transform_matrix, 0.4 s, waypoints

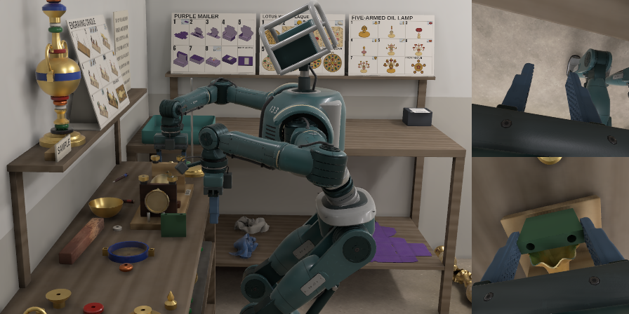R 462 -147 829, 0 0 -100, -100 0 0, 70. L 279 402 861, 0 0 -100, 0 -100 0, 40. Base. Camera 180 1933 1420, 3 -97 -25, -100 -3 1
right matrix: 0.005 -1.000 -0.001 0.462 -1.000 -0.005 -0.004 -0.147 0.004 0.001 -1.000 0.829; gripper: 0.070
left matrix: 1.000 0.004 -0.003 0.279 0.004 -1.000 -0.001 0.402 -0.003 0.001 -1.000 0.861; gripper: 0.040
base: 0.000 0.000 0.000

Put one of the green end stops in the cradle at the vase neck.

right matrix: 0.005 -1.000 -0.009 0.461 -1.000 -0.005 -0.004 -0.147 0.004 0.009 -1.000 0.822; gripper: 0.060
